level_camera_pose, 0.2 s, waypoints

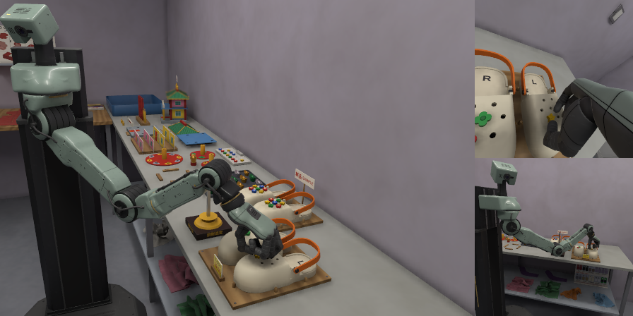R 79 582 858, 0 100 0, 94 0 -34, 10, tips 22 35 129, 23 77 130, 8 52 88, -14 48 78. Base. Camera 667, 1 33 95, 100 -4 0
R520645465500600500594500466010t500500500i500500500m500500500r500500500 B500500500

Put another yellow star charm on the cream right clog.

R518630466500600500594500466014t501498500i500503500m500501501r500500501 B501500500
